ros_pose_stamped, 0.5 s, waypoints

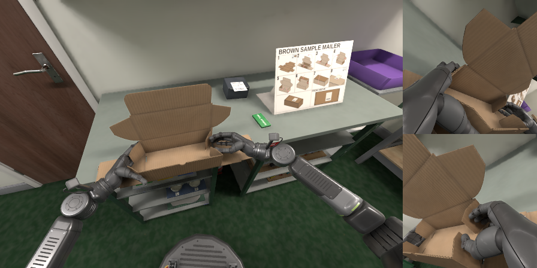R 436 -31 896, -27 92 -27, 96 28 0, 40, tips 20 42 120, 21 97 125, 4 97 125, -12 100 122, -28 97 106. L 373 211 894, 30 -95 -4, -95 -30 -2, 96, tips 21 35 110, 20 -130 107, 4 -131 108, -12 -131 105, -31 -125 84. Base. Head 3 45. Camera 97 4 1358, 66 4 -75, 6 -100 0
right_pose: {position: {x: 0.4359, y: -0.0313, z: 0.8964}, orientation: {x: -0.477, y: -0.640, z: -0.361, w: 0.482}}
right_gripper: {position: 0.0398}
right_thumb: {thumb_x: 0.0201, thumb_y: 0.0420, thumb_z: 0.1204}
right_index: {index_x: 0.0210, index_y: 0.0966, index_z: 0.1252}
right_middle: {middle_x: 0.0044, middle_y: 0.0970, middle_z: 0.1248}
right_ring: {ring_x: -0.0123, ring_y: 0.1002, ring_z: 0.1215}
right_little: {little_x: -0.0277, little_y: 0.0973, little_z: 0.1060}
left_pose: {position: {x: 0.3729, y: 0.2114, z: 0.8936}, orientation: {x: 0.577, y: -0.433, z: 0.561, w: 0.405}}
left_gripper: {position: 0.0960}
left_thumb: {thumb_x: 0.0209, thumb_y: 0.0354, thumb_z: 0.1101}
left_index: {index_x: 0.0195, index_y: -0.1300, index_z: 0.1069}
left_middle: {middle_x: 0.0041, middle_y: -0.1306, middle_z: 0.1082}
left_ring: {ring_x: -0.0125, ring_y: -0.1310, ring_z: 0.1046}
left_little: {little_x: -0.0305, little_y: -0.1247, little_z: 0.0838}
base: {forward: 0.0000, left: 0.0000, turn_left: 0.000}
head: {pan: 0.055, tilt: 0.790}

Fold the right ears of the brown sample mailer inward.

right_pose: {position: {x: 0.4378, y: -0.0104, z: 0.8943}, orientation: {x: -0.477, y: -0.640, z: -0.361, w: 0.483}}
right_gripper: {position: 0.0469}
right_thumb: {thumb_x: 0.0193, thumb_y: 0.0380, thumb_z: 0.1211}
right_index: {index_x: 0.0210, index_y: 0.1007, index_z: 0.1253}
right_middle: {middle_x: 0.0044, middle_y: 0.1009, middle_z: 0.1249}
right_ring: {ring_x: -0.0123, ring_y: 0.1042, ring_z: 0.1216}
right_little: {little_x: -0.0277, little_y: 0.1002, little_z: 0.1048}
left_pose: {position: {x: 0.3734, y: 0.2106, z: 0.8874}, orientation: {x: 0.571, y: -0.416, z: 0.569, w: 0.420}}
left_thumb: {thumb_x: 0.0209, thumb_y: 0.0346, thumb_z: 0.1108}
left_index: {index_x: 0.0203, index_y: -0.1270, index_z: 0.1090}
left_middle: {middle_x: 0.0041, middle_y: -0.1307, middle_z: 0.1080}
left_ring: {ring_x: -0.0127, ring_y: -0.1312, ring_z: 0.1041}
left_little: {little_x: -0.0313, little_y: -0.1261, little_z: 0.0825}
